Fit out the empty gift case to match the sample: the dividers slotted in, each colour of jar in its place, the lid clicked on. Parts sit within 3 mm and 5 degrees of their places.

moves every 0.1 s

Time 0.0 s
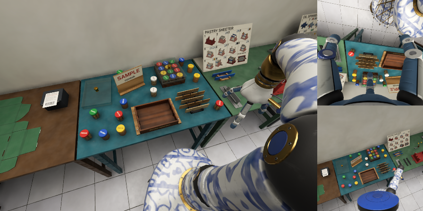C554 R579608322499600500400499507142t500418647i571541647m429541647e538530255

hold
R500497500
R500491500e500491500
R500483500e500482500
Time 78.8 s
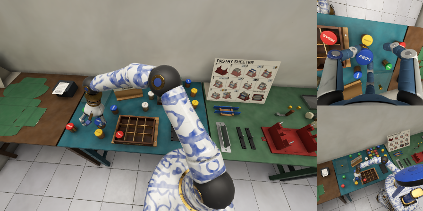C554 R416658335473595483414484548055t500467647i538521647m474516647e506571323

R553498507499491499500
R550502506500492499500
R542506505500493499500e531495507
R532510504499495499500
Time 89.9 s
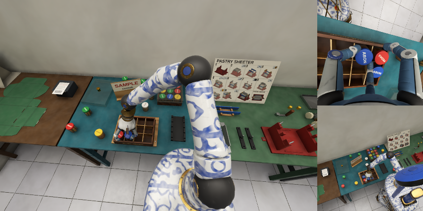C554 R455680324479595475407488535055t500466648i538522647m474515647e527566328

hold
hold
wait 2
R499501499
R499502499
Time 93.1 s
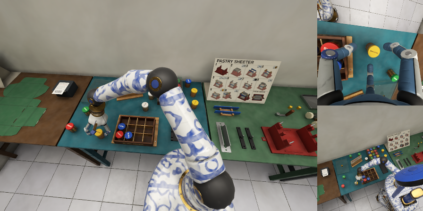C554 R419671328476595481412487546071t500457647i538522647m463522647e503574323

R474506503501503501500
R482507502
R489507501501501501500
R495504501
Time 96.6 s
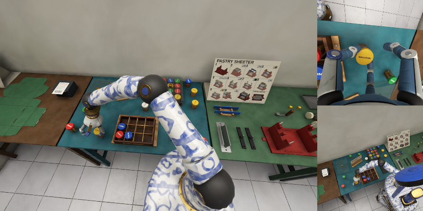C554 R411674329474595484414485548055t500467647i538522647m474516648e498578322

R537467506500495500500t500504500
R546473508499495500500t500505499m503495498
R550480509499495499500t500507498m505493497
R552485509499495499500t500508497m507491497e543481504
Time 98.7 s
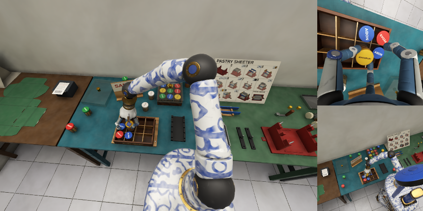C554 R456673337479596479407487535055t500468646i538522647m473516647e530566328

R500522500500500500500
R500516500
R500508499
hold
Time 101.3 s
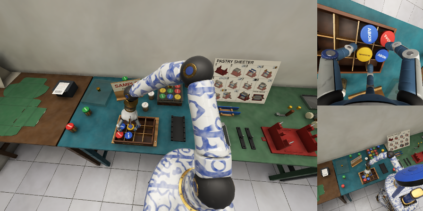C554 R457676338479596479407487535073t500457647i541524647m463522646e530568329

R523485510500502500500i496498500
R537489516500503500500i497498500
R545492520500504500500e537495497
R548495522499505500500e539497497
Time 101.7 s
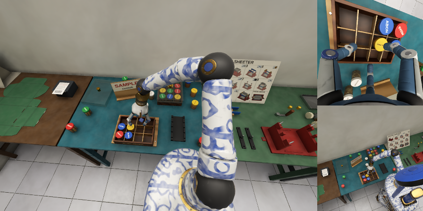C554 R473672345478596480409487539070t500457647i538522647m463522646e542563327

R550496522499505500500
R550497522500505500500
R550498523500505500500
R550499522500505500500
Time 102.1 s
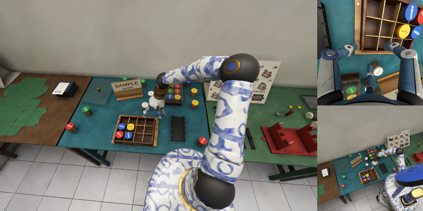C554 R494671355475595482412486546070t500457647i538522647m463522646e557562325

R550499522500505500500
R550499522500505500500
R550500522500505500500
R550500522500505499500
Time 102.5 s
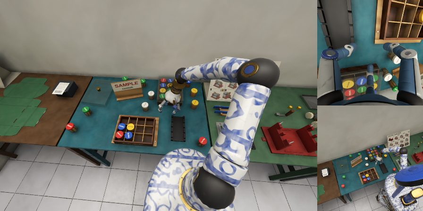C554 R513670364473595483416486552070t500457647i538522647m463522646e570564322

R550501522500505499500e524510495
R550501521500505500500
R550502521500505500500
R549502521500505500500
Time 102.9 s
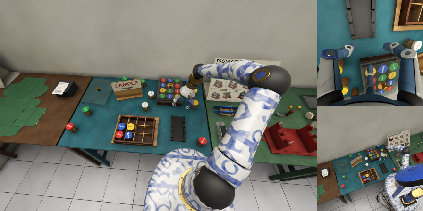C554 R537671375472595485421485559070t500457647i538522647m463522646e580569320

R547503521500505499500
R543504519501504499500
R537505516501503500500
R529504513500503500500
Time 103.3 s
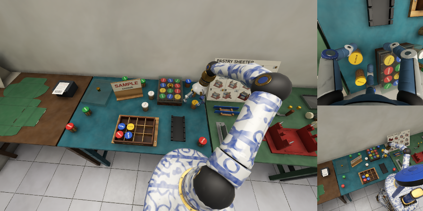C554 R555672383471595487424485563070t500457647i538522647m463522646e586575320

R521504509
R514505505
R507503503
R502501501
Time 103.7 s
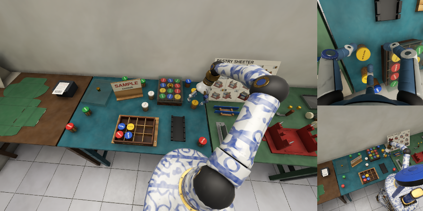C554 R560674386471595487425485564070t500457647i538522647m463522646e587578321

hold
hold
hold
R499506503501501500500
R499512505
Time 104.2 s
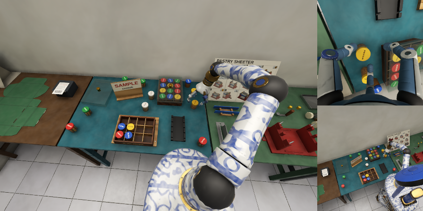C554 R560676386471595489425485565070t500457647i538522647m463522646e587579322

R499514504
R499514501
R500513499
R500510500
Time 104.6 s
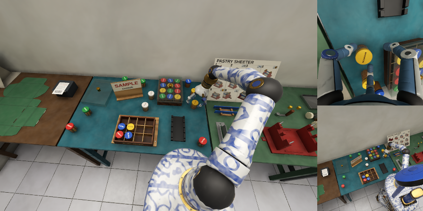C554 R559681387471595489425485565070t500457647i538522647m463522646e587583323

R500505500
hold
hold
R500500500t500510500m506496501
Rt500511500
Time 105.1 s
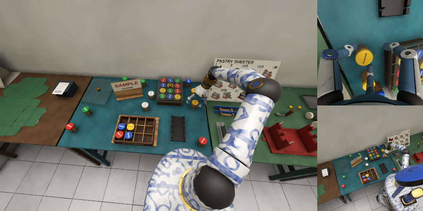C554 R559682387471595489425485565069t500458647i538522647m464521647e587583324

hold
Rm507496500
Rm507496500
Rm507496499
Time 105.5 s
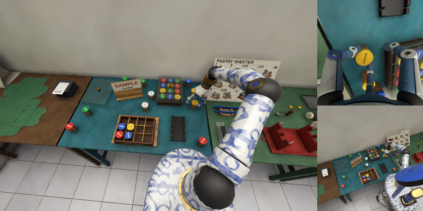C554 R559682387471595489425485565057t500467647i538522647m471517647e587583324

Rt500502500m508495499
Rt500503499m509494497
Rt500504499m508493497
Rt500506498m507491497
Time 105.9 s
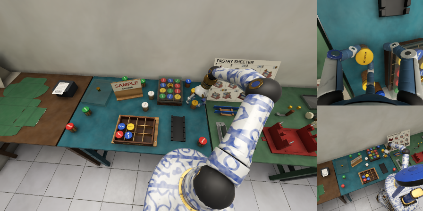C554 R559682387471595489425485565055t500466647i538522647m476516647e587583324

Rt500508497m506490497
Rt500510497m505489497
R500498499
R498490498
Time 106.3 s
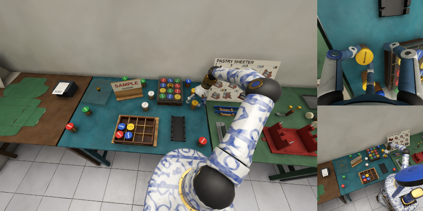C554 R559682387471595489425485565055t500467647i538522647m475516647e587583324

R493481497e500488494
R481478492e497481492
R469479486500499500500e492476492
R460482481500498500500e488475492
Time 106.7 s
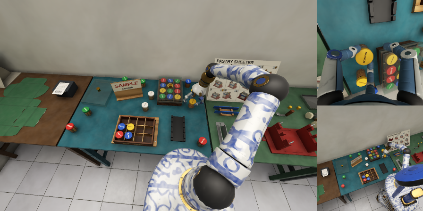C554 R552674383471595489425485564055t500467647i538522647m475516647e585576321

R456485480500498500500e486477494
R454489479500498500500
R453491478500498501500
R453493478500498501500
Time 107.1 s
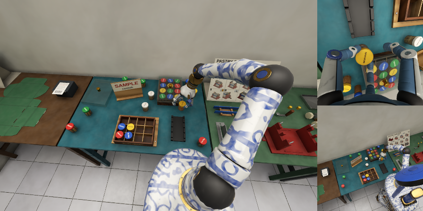C554 R532669374472595488423485562055t500467647i538522647m475516647e578566318

R453494478500498501500
R453495478
R453496478499498500500
R453497477499498500500
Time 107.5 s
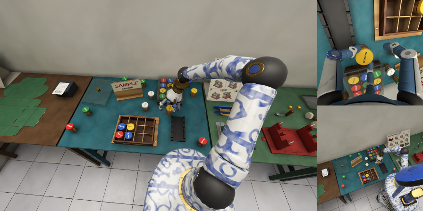C554 R512667364472595488421485560055t500467647i538522647m475516647e569560319

R453498478500498501500
R456500479500498501500
R460501481e480499505
R466502484500499501500
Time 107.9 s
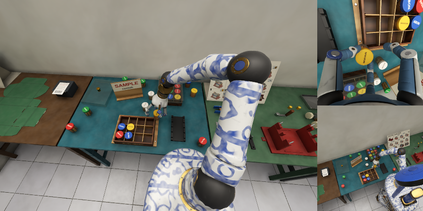C554 R493667354473595487420485558055t500467647i538522647m475516647e558558320

R473503487
R481504490500499500500
R487505494
R494503497
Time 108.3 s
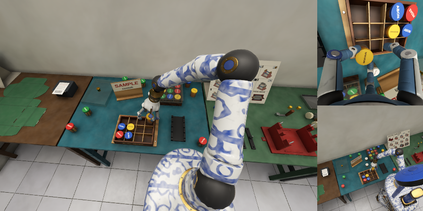C554 R484669350473595486419485557055t500467647i538522647m475516647e552558322

hold
hold
hold
hold
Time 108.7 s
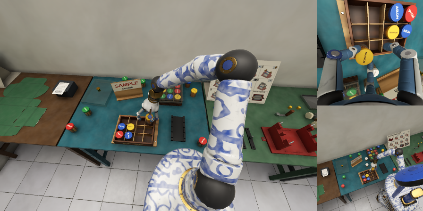C554 R484669349473595486419485557055t500467647i538522647m475516647e552558322

R498502501498500499500
R497505502497500499500
R498514502498500499500
R500523500
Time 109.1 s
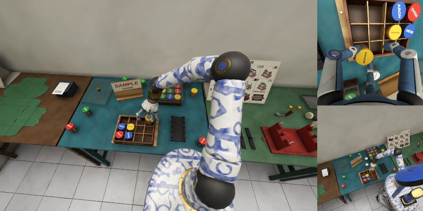C554 R483674350474595483419488558055t500467647i538522647m475516647e551561325

R500523500
R500518500
R500509500
hold
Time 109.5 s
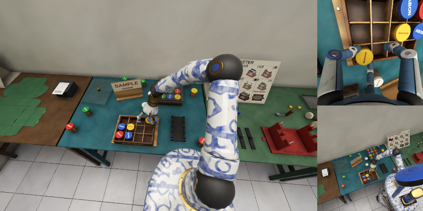C554 R483680350474595484419488558055t500467647i538522647m475516647e549565328

hold
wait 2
R500502500
R500503500
R500502500
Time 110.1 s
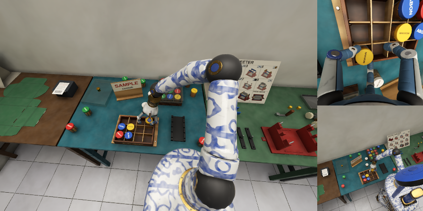C554 R483681350474595484419488558055t500467647i538522647m475516647e549566328

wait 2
Rt500501500m501499500
hold
Rt500499500m499500500
Rt500499500i501501500
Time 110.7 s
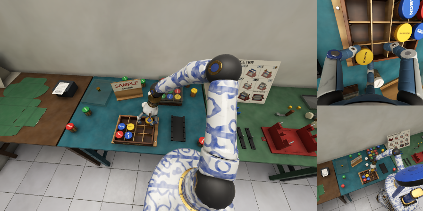C554 R483681350474595484419488558056t500466647i538522647m474517648e549566329

R500499500t500498500i502501500m498500500
R500498500t500498500i503502500m498501500
R500497500t500493499i506503500m494503499
R500497499t500493500m490505499
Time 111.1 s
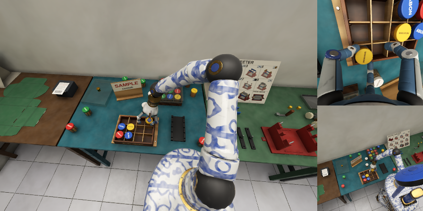C554 R483680350474595484419488558063t500462647i540523647m471518648e549565328

R500495499i502501500
R500493500t500498500i499500500
R503488503500501500500i497499500m498501500
R507483508500503500500i496498500
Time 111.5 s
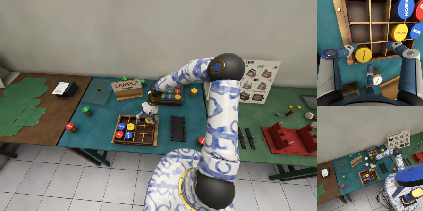C554 R483677350474595484419488558073t500457647i542524647m463522647e550563327

R515483518500507501500i496497500
R523487528500512501500i496498500
R528491534499516501500
R530494535499517502500
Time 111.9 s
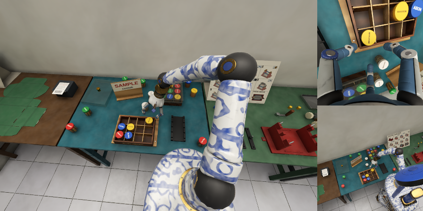C554 R491671361470595488430487571070t500457647i538522647m463522647e556562324

R530495535500518502500
R530496535501519502500
R529497535501519501500
R529497535501519501500e513507501
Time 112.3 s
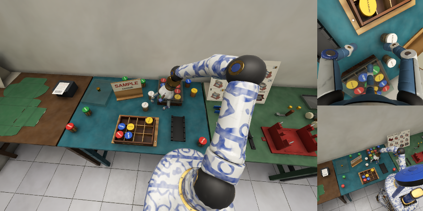C554 R504669377466594497453485587070t500457647i537522647m463522647e562564324

R530497535501519502500e513508501
R530498534501518502500e509507502
R529498534501519501500e506507503
R529498535501519501500
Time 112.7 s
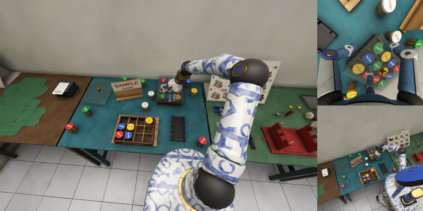C554 R517668393464593508479484597070t500457647i537522647m463522647e567567325

R529499535502519501500
R529500535502518501500
R528500535502518501500
R528500535502519501500
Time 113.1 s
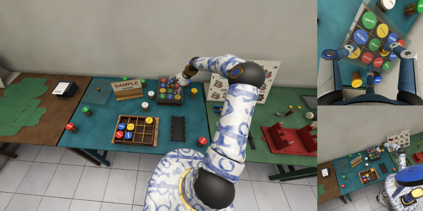C554 R529668409466592519507482598070t500457647i537522647m463522647e568572328

R528500534502519501500
R528500534502519501500
R528502535502519500500
R528502535502519500500
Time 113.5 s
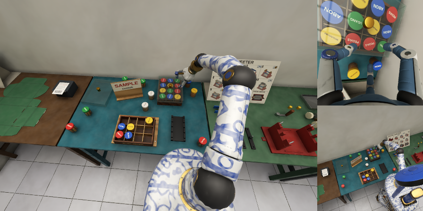C554 R541668425472591530535481592070t500457647i537522647m463522647e567579332

R527503533503518500500
R525504531503516500500
R522505528502513500500
R519507523501509500500
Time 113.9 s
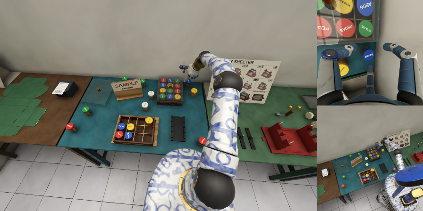C554 R553670439479590537556480581070t500457647i537522647m463522647e564590338

R512509515501505500500
R506510507
R501507503501501499500
R500503501
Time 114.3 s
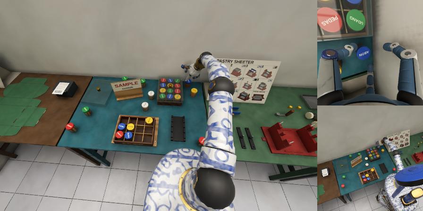C554 R556674443481590539559479578070t500457647i537522647m463522647e562598340

hold
hold
hold
R500504503
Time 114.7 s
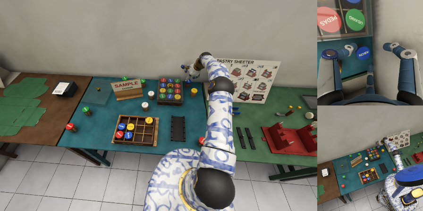C554 R556674443481590539559479578070t500457647i537522647m463522647e562598340

R501510505
R501514504
R500515501
R500513500501500500500
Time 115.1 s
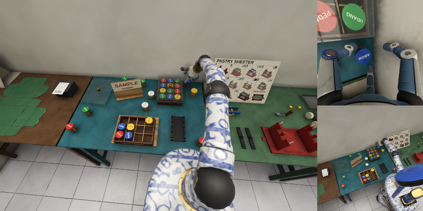C554 R556680445481590539559479578070t500457647i537522647m463522647e561604341

R500509500
R500505499
hold
hold
Rt500510500m507496500
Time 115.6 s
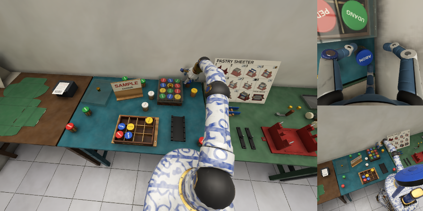C554 R556682445481590540559478577070t500457647i537522647m463522647e562605341

Rm506496500
Rt500509500m506496500
Rm506496500
Rm506496500
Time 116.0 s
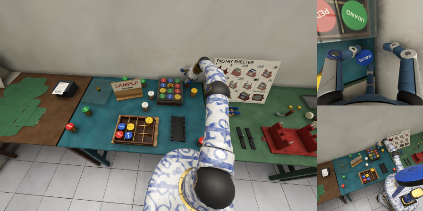C554 R556682445481590540559478577059t500467647i537522647m469518647e562605341

Rm506496500
Rt500501500m507496499
Rt500503500m507495499
Rt500504499m508494498
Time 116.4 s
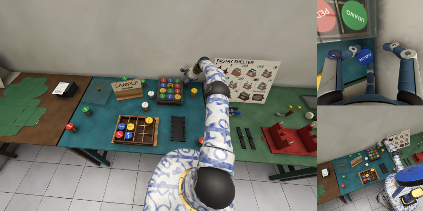C554 R556682445481590540559478577056t500466647i537522647m474517647e562605341

Rt500506499m508492497
Rt500507498m507491497
Rt500508497m506490497
R500498500
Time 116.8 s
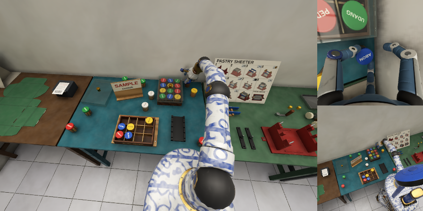C554 R556682445481590540559478577055t500467647i537522647m475516647e562605341

R500489500
R499476498500499500500
R495464493500498500500
R489458486500496500500
